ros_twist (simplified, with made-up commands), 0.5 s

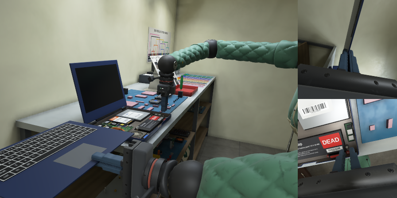R 695 11 54, 0 0 -100, 0 -100 0, 14. L 654 613 89, 100 0 0, 0 0 100, 3. Base. Camera 392 999 343, 35 -91 -23, -93 -37 6

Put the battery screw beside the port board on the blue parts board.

right_twist: {linear: {x: 0.003, y: 0.002, z: -0.053}, angular: {x: 0.00, y: 0.00, z: 0.00}}
right_gripper: {position: 0.014}
left_twist: {linear: {x: 0.000, y: 0.001, z: -0.001}, angular: {x: 0.00, y: 0.00, z: 0.00}}
left_gripper: {position: 0.000}
cmd_vel: {linear: {x: 0.000, y: 0.000}, angular: {z: 0.000}}
